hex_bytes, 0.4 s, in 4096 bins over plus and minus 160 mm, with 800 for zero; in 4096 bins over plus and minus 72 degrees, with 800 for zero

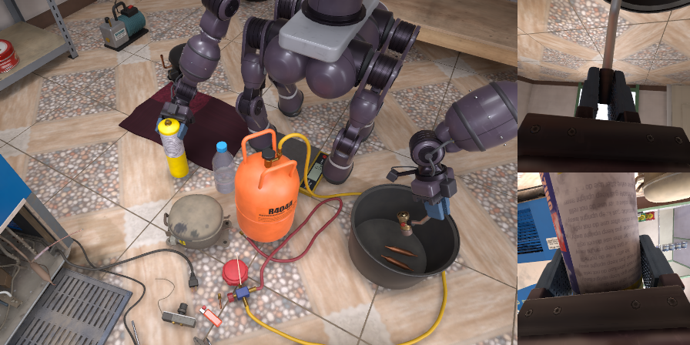R -306 885 897, -28 45 -85, 95 1 -31, 75. L 455 720 466, 35 82 -46, 79 0 61, 14. Camera 1109, 1 78 63, 100 -2 0

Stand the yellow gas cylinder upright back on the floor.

8008008008008008005C980781F84D800800800FEE
